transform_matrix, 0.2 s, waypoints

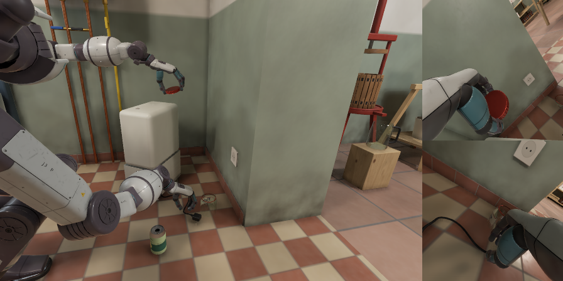R 670 309 51, 4 5 -100, 100 -3 4, 23, tips 22 37 153, 30 80 155, 6 81 154. L 646 574 626, 27 12 -96, -95 19 -25, 67, tips 23 -14 153, 31 -104 155, 5 -98 154. Camera 559 -639 799, 23 90 -36, 97 -24 3
right matrix: 0.026 0.999 0.044 0.670 0.998 -0.028 0.052 0.309 0.054 0.042 -0.998 0.051; gripper: 0.023; thumb: 0.022 0.037 0.153; index: 0.030 0.080 0.155; middle: 0.006 0.081 0.154
left matrix: -0.150 -0.951 0.271 0.646 -0.975 0.188 0.117 0.574 -0.162 -0.246 -0.956 0.626; gripper: 0.067; thumb: 0.023 -0.014 0.153; index: 0.031 -0.104 0.155; middle: 0.005 -0.098 0.154

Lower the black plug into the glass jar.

right matrix: 0.039 0.999 0.028 0.669 0.998 -0.040 0.038 0.314 0.040 0.027 -0.999 0.028; gripper: 0.026; thumb: 0.022 0.035 0.153; index: 0.030 0.081 0.154; middle: 0.006 0.082 0.154
left matrix: -0.154 -0.949 0.274 0.646 -0.975 0.191 0.115 0.574 -0.162 -0.249 -0.955 0.626; gripper: 0.052; thumb: 0.024 -0.043 0.149; index: 0.029 -0.082 0.153; middle: 0.005 -0.092 0.153
